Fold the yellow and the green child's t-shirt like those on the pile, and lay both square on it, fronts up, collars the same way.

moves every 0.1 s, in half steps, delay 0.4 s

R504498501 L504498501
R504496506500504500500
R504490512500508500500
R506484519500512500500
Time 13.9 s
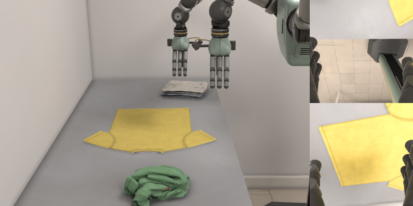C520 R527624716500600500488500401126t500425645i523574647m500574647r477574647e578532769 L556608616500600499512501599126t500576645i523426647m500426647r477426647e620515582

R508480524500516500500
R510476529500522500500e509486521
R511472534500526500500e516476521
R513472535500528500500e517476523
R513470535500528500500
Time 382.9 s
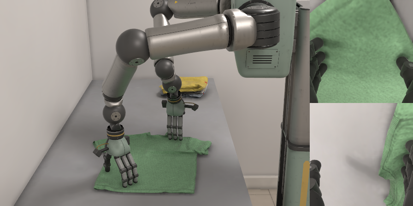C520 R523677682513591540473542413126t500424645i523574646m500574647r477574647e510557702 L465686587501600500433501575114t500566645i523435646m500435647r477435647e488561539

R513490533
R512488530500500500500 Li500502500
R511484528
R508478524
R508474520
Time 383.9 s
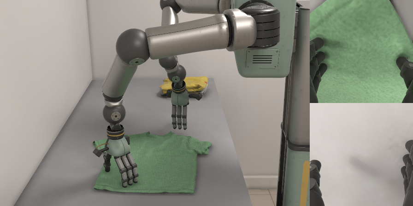C520 R528670698513591540473542413126t500424645i523574646m500574647r477574647e521551719 L465686587500600499433501575114t500566645i523436647m500435647r477435647e488561539

hold
hold
Lt500500499i500500501r500500499
Li500500501
R503498497500498500500t500501500i500499500 Li500500501
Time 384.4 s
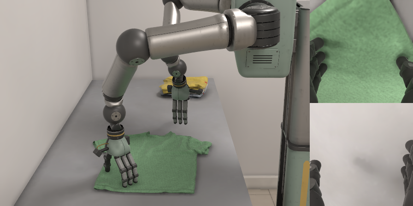C520 R528667699513591540473542413126t500424645i523574646m500574647r477574647e522549721 L465686587500600500433500575114t500566646i523436647m500435647r477435647e488561538

R507496492496494499500t500504502i500497501m500498501r500498501 Li500500499
R513492488493490495500t500502500i500498500m500498500r500498500 Lm500501500r500500501
R518490481491484495500t500501500i500499500m500499500r500499500
R522490476489480494500t500504502i500498501m500498501r500498501
R524490470486476493500t500500499i500499500m500499500r500499500
R525490467484472492500t500503499i500496499m500497499r500496499
R525490467485472490500i500497499r500497499e509504510 Li500500501
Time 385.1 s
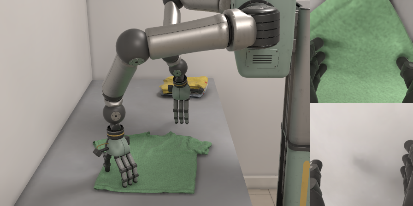C520 R530666697512592538479540411126t500427646i523571647m500572647r477572647e523548722 L465686587500600499433501575114t500567645i523435646m500435647r477435646e488561539

R524490464485472490500t500504499i500496499m500496499r500496499e513514516
R524492464484472492500i500495500m500496500r500495500
R524494464484470492500t500505500i500495500m500494500r500495500 Lt500499501
R523494462485472490500t500507500i500494500m500495500r500495500
R521496461485472490500t500510500i500495500m500494500r500495500
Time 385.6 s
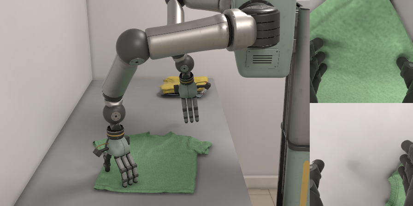C520 R536664689512595528505528404121t500430645i523567647m500568647r477568647e526549725 L465686587501600499433501575114t500567645i523435646m500435646r477435647e488561539

R521498461485472490500t500509500i500494500m500495500r500495500e508520507
R519498460485472490500t500507500i500494500m500494500r500495500e507526511
R518500462484472492500t500506500i500494500m500495500r500495500
R518500462484472492500t500506500i500494500m500495500r500495500
R517500459485470490500t500506500i500494500m500495500r500495500
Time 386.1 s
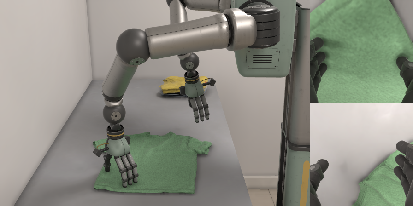C520 R542662679514598517533512406102t500440645i523559646m500560647r477560647e527551726 L465686587500600500433501575113t500566645i523435647m500435646r477435647e488561539

R516502457485470490500t500507499i500494500m500494500r500493500 Li500501500
R515504459483472489500i500494500m500495500 Lm500500501
R515504461484472492500t500506500i500494500m500495500r500495500e496520494 Lt500500499
R515504461484472492500t500506500i500494500m500495500r500495500 Lr500501499
R512506462485474490500t500507500i500495500m500495500r500495500
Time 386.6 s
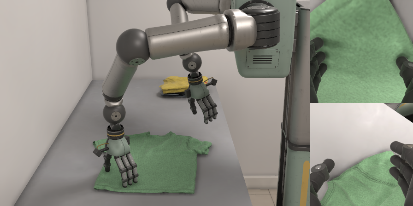C520 R546663668519598507558495419086t500448645i523550646m500552647r477553646e525555724 L465686587500600500433501575113t500566645i523435647m500435646r477435647e488561539

R511506466486478491500i500495500m500495500r500495500
R509504469489480494500t500499500i500495500m500495500r500495500 Lr500499500
R507502475491484497500t500502500m500495500r500495500 Li500501500
R506502483493490497500t500500501i500500501m500499500r500499500 Lm500500499
R503502493496494499500t500505500i500499500m500499500r500499500 Lt500500501
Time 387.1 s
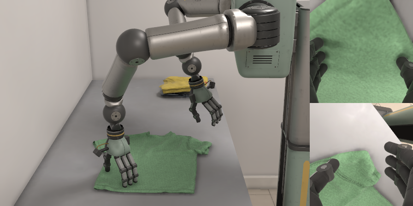C520 R550664657527596499575478438070t500457645i523542646m500545647r477545646e523560721 L465686587501600499433501575114t500566644i523435647m500435647r477436646e488561539

R501500498t500502500m500498500r500498500
Rt500503500i500498500
R503498499t500501500i500499500m500499500r500499500
R503500499t500502500i500499500m500497500r500497500
R501504498501500503500t500504499i500498500 Lr500500501
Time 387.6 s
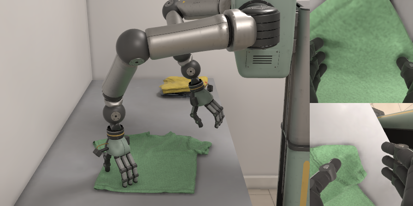C520 R551665652530595496581472449064t500459645i523538647m500541647r477540646e522562719 L465686587501600499433501575114t500567645i523435647m500435646r477435646e488561539

R500510496500498504500t500501500i500499500m500499500r500499500 Lt500499500
R500516494499496508500t500502500i500498500m500497500r500497500
R501520492500496511500t500503500m500498500r500498500 Li500500499
R499520491500494511500t500501500i500499500m500499500r500499500 Li500500499m500501501
R498520493500494511500t500503500i500497500m500497500r500497500 Li500500501
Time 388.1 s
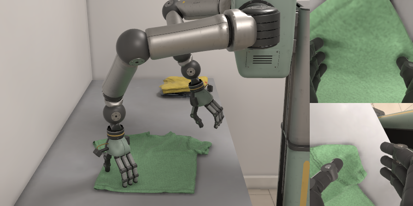C520 R551666652529596496582473449057t500462645i523537647m500537647r477537646e521563718 L465686587500600500433501575114t500567645i523435647m500435646r477435646e488561538

R500522494501496509500t500502500i500499500m500499500r500499500 Li500500501r500501500
R500522496501496509500t500505500i500497500m500497500r500497500
R498522495500494511500t500502500i500498500r500498500
R500522496500494511500t500504500i500495500m500495500r500495500e504526500
R500522496498496510500t500504500i500495500m500495500r500495500e508524501
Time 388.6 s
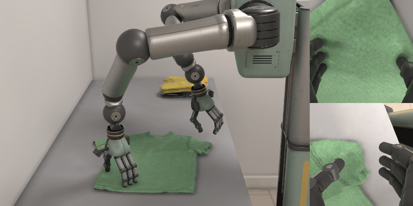C520 R550672650521598497586481453053t500464645i523534647m500535647r477535647e519568715 L465686587500600500433501575114t500566645i523435646m500435647r477435647e488561539

R501524498500496511500t500505500i500495500m500495500r500495500e505524498
R501522498500496511500t500501500i500499500m500499500r500499500e508526501
R499520497500496511500t500505499i500498499m500498499r500498499e511526504 Lm500501500
R501516498499496508500t500502500i500498500m500498500r500498500
R501512498500496506500i500499500m500499500r500499500
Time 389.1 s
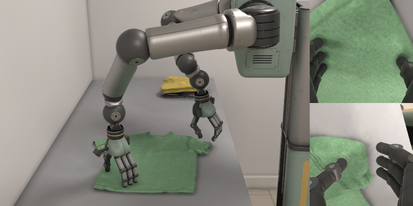C520 R549678649512599498589489457043t500469645i523530647m500530647r477530647e520574713 L465686587501600500433501575113t500566645i523435647m500435647r477435647e488561539

Rt500506499i500497500m500496500r500497500
Rt500501500i500499500m500498500r500499500
Rt500503500i500498500r500499500
Rt500498500i500499500r500499500
Lr500500499
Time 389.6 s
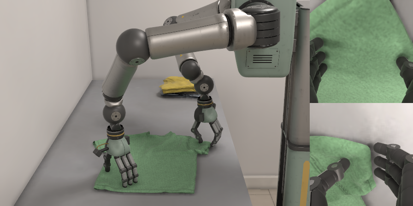C520 R548683649504600499592496460037t500473645i523527646m500527646r477527646e522579713 L465686587500600499433501575113t500566645i523435647m500435647r477435647e488561539

R503500499
R503502499
R503504499 Lm500500499
R502504501 Lr500500501
hold
R503502499
R501504498 Lt500500499m500500501
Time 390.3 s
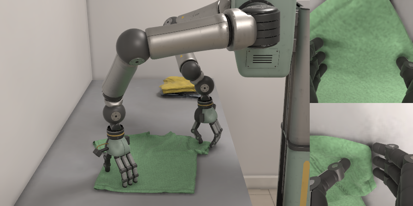C520 R548684649504600499592496460035t500473645i523525646m500526646r477526646e522579713 L465686587500600500433501575113t500566645i523435647m500435647r477435646e488561539

Lt500501500
R503502499 Lt500501500
R503502499 Lt500500501
R503502499 Lt500499500
R503502499 Lt500499500
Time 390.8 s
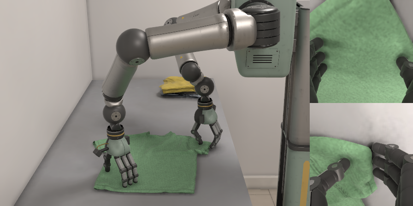C520 R548685649504600499592496460035t500473645i523525646m500526646r477525646e522580713 L465686587500600500433501575114t500566645i523435647m500435646r477435647e488561539

hold
R503502499t500501500
Rt500504500i500498500m500498500r500498500 Li500501500
Rt500508498i500496499m500496499r500496499
Rt500508498i500496499m500495499r500496499
Rt500505499
Rt500501500i500499500m500499500r500499500
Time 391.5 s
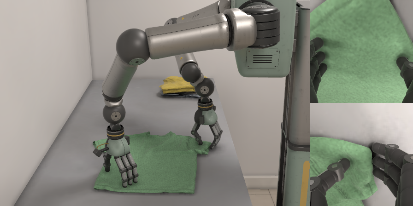C520 R548685649504600499592496460034t500474644i523525646m500525646r477525646e522580713 L465686587500600499433501575114t500567645i523435647m500435647r477435647e488561539

Rt500499501
Ri500500501r500500501
R500502500501500503500t500498502
R500502500502500505500 Lt500499501
R503502499t500497501m500500501
R503502499501500503500i500499500r500499500 Lm500501500
Rt500497501i500499500 Lr500500499
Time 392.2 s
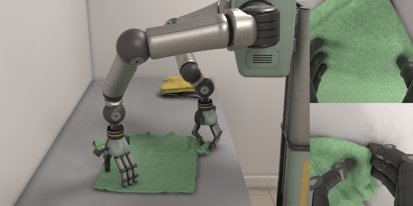C520 R548686649504600499592496460023t500480643i523521646m500521646r477522646e522581713 L465686587500600499433501575114t500567645i523435647m500435647r477435647e488561539

R500502500i500500501 Lt500499500
Ri500501500
R499502502t500498501i500499500m500499500r500499500
Rt500499501 Lr500500501
Rt500504499i500496499m500496499r500497499
Rt500509497i500493498m500494498r500495498
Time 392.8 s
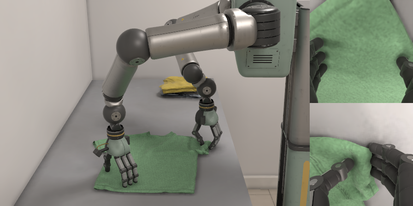C520 R548686649501600500592499460024t500479644i523521647m500521647r477521646e522581711 L465686587500600500433500575114t500567645i523435647m500435647r477435646e488561539

R500502500t500510497i500493498m500493498r500494498
Rr500495499 Li500500501
R500502500t500506499i500496500m500496500r500496500 Li500500501
Rt500503500i500497500m500497500 Lt500499500i500501500
Rt500501500m500498500 Li500500499
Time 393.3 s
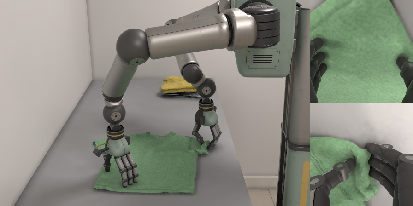C520 R548686649501600500592499460012t500486642i523515645m500516645r477516645e522581712 L465686587500600500433501575113t500567645i523435646m500435647r477435647e488561539

Rt500499502i500500501r500500501 Lt500499500
R502502501t500497502m500500501 Lm500500501
Rt500496502i500501501r500501501 Lm500500501
Rt500496502 Lm500501500
Rt500496502i500501500 Lm500500499
Rt500495503i500502501r500501501
Rt500497501i500499500
R500502500t500502500i500497499m500497499r500498499
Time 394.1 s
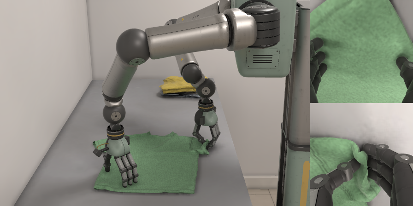C520 R548686649501600500592499460007t500489642i523513646m500513646r477514646e522581712 L465686587500600500433501575113t500566645i523435646m500435646r477435647e488561539

Rt500506498i500495498m500495498r500496498 Li500500501
Lm500500501
R500502500t500506498i500496499m500495499r500496499
Lm500501501r500501500
Lt500501500i500501500r500501499
R500502500i500498500m500494499r500498500
Rt500506498m500494498
R499504502r500498500 Lr500499500
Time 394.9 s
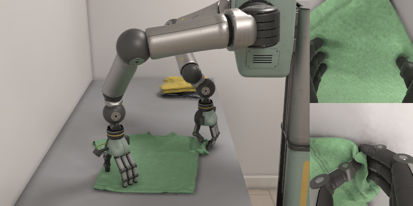C520 R548686649501600500592499460003t500492642i523507644m500512646r477509644e522581712 L465686587500600499433501575114t500566645i523435647m500435647r477436646e488561539

Ri500498499
R499502502m500493498r500498499 Lt500499500
Rt500506498
Lm500500499
Rr500498500
hold
Ri500498500m500492498
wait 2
R503498499500502500500r500498499 Lm500501501
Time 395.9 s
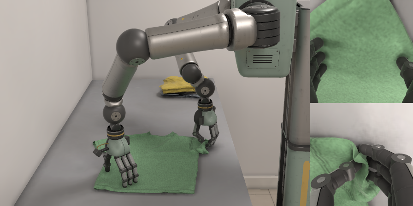C520 R547686650501600500592499460003t500493642i523505645m500513646r477507645e522581713 L465686587500600500433501575114t500566645i523435647m500435646r477435646e488561539

R504494500499502497500t500506497
R508488501499504497500t500507497 Lr500500501
R510486502499504497500m500492497
R513486500499504497500
R513486500499504497500m500491497 Lt500500501
R515488501499504497500
R516492502499504497500i500498499e515506518 L503498499t500499500i500501500m500502500r500501500
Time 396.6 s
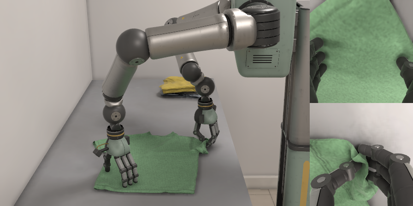C520 R549684650503600499591497458003t500493642i523505645m500513647r477507645e523580714 L465686587500600499433501575114t500566645i523435647m500435647r477435647e488561539

R515496501499504497500 L503490499502496501500t500496500i500502500e502502488
R513496500499502497500 L504480500500494500500t500491502i500504501m500504501r500504501e502506484
Ri500499500 L508470496500492500500t500486502i500507501m500506501r500507501e504500478
R504498500 L514462492500488500500t500487501i500507501m500507501r500507501e504498472
L523458489498486499500t500490501e505494470
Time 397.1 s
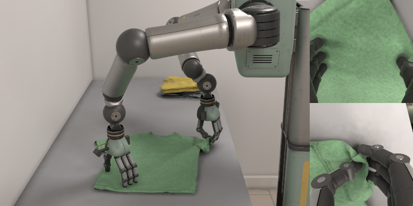C520 R552682650506600497589494454002t500493642i523504644m500513647r477507645e525580717 L465685587500600500433500574111t500565645i523436647m500437647r477436647e488561538

L528468489499488497500t500507498i500499499m500499499r500498499e504490478
R500498500 L513482494t500508498i500498499m500498499r500498499e501490492
L504494500t500508498i500497499m500497499
Lt500503499i500499500m500499500
hold
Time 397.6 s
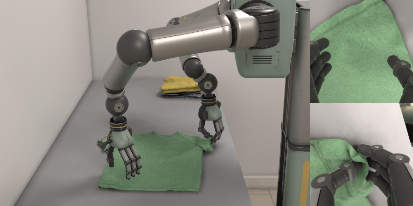C520 R553681650506600497589493454002t500493642i523504645m500513647r477507645e526580717 L470676585501600499425501566092t500553647i523443647m500443648r477442648e489559530

hold
L503498499
R503498499 L513490494500496500500t500498500i500502500m500502500r500502500
R503496499 L533476487499488497500i500501500m500500499r500500499
L548468480497484497500t500494500i500502500m500502500r500502500
L553472477499482497500t500498500
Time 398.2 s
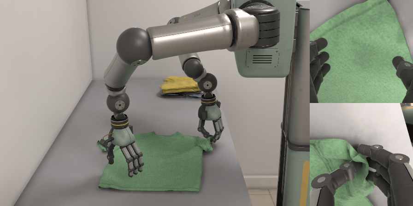C520 R553681650506600497589493454002t500493642i523504645m500513647r477507645e526580717 L470676585502600499425502566102t500560645i523441647m500441647r477441647e489559529

L553480477499482497500t500497500i500504500m500505500r500505500
L551486478499484497500i500504500
L553488479499484497500t500498500i500504500m500504500r500505500
L555490480499484497500t500498500i500504500m500505500r500505500
L557494479499484497500t500495500i500504500m500505500r500505500
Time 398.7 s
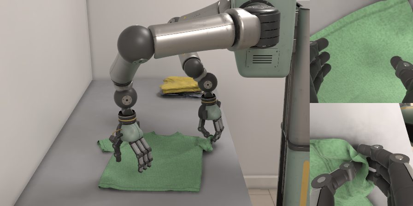C520 R553681650506600497589493454002t500493642i523504645m500513647r477507645e525580717 L480670580503600499417503556096t500557645i523443647m500443647r477442647e491556521

L555496478499484497500t500492500i500505500m500505500r500505500e509500482
L555498480499484497500t500495500i500505500m500505500r500505500
L555500480499482497500t500494500i500505500m500505500r500505500
L556502480497482497500t500492500i500505500m500505500r500505500
L555504480499484497500i500505500m500505500r500505500
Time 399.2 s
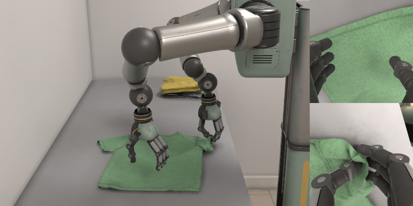C520 R553681650506600497589493454002t500493642i523504645m500513647r477507645e525580717 L495667575505600499410506542085t500553645i523449647m500450647r477450647e494556513

L554506482499484497500t500492500i500505500m500505500r500505500
L556510482499484497500i500505500m500505500r500505500
L552512485499484497500t500498500i500505500m500505500r500505500
L545512487499486497500t500496500i500505500m500505500r500505500
L535512492499490497500t500496500i500505500m500505500r500505500
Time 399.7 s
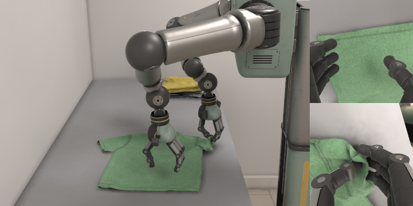C520 R553681650506600497589493454002t500493642i523504645m500513647r477507645e525580717 L509668569508600498404508527069t500544645i523456647m500457647r477457647e497559507

L528512493500492500500t500499500i500501500m500501500r500501500
L520508497500494500500t500494499i500503500m500503500r500503500
Lt500498500m500501500r500501500
Lt500495500i500503500m500503500r500503500
Lt500501500i500501500m500501500r500501500
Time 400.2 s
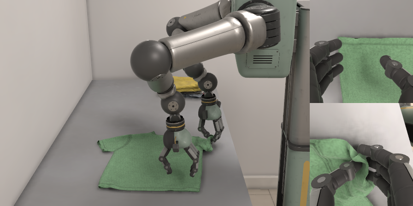C520 R553681650506600497589493454002t500493642i523504645m500513647r477507645e525580717 L521671565510599498402510515056t500538645i523463647m500464647r477464647e500564504

Lt500501500
Lm500499500r500499500
hold
L500500500
Le497494503
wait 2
L506502502t500499500
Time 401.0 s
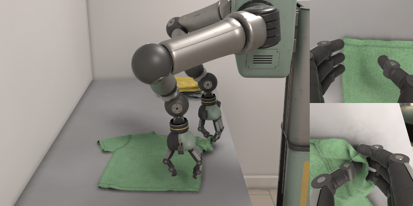C520 R553681650506600497589493454002t500493642i523504645m500513647r477507645e525580717 L522672565510599499401510513052t500536645i523465647m500466647r477466647e500564504

L511504504t500498500i500502500m500502500r500502500
L515508506501502503500m500501500r500501500
L517512506500502504500t500494499i500504499m500503499r500503499
L518514504500502504500t500498500i500503500m500503500r500503500
L516514504500500504500t500497500m500502500r500502500
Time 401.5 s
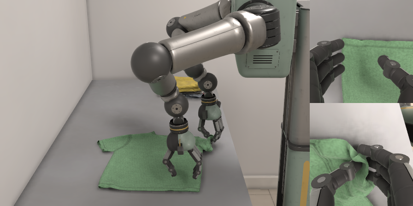C520 R553681650506600497589493454002t500493642i523504645m500513647r477507645e525580717 L523673565510599499401510513052t500535645i523465647m500466647r477466647e499564505

L514516503500500504500t500494499i500503500m500504500r500504500
L513518505500502504500t500497500m500502500r500502500
L511518504500502504500t500499500i500501500m500501500r500501500
L509518503t500496500i500503500m500502500r500502500
L509518503501502503500t500499500m500503500r500503500
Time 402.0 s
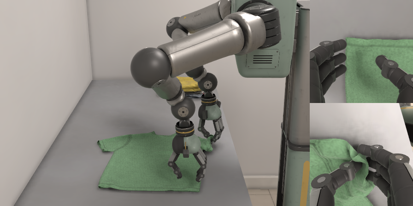C520 R553681650506600497589493454002t500493642i523504645m500513647r477507645e525580717 L527676567507600499401507514045t500531645i523469647m500469646r477469646e499569507

L508518501500502504500t500498500i500501500m500501500r500501500
L504516500t500494499i500503500m500503500r500503500
L504512501501500503500t500499500i500502500
L504506501t500497500i500502500
Lt500502501
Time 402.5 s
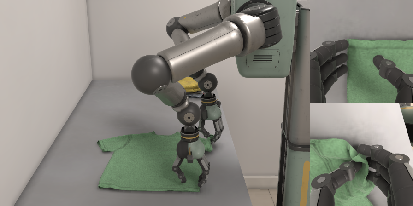C520 R553681650506600497589493454002t500493642i523504645m500513647r477507645e525580717 L529682567504600500401504516038t500527644i523473646m500472646r477472646e499574509

hold
hold
hold
L500502500
hold
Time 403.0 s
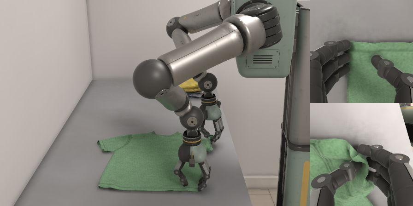C520 R553681650506600497589493454002t500493642i523504645m500513647r477507645e525580717 L529684568502600500401502516034t500526645i523475646m500475646r477475646e500575509

L503504499
hold
L502502501
L502502501
L502504501
hold
Lt500501500
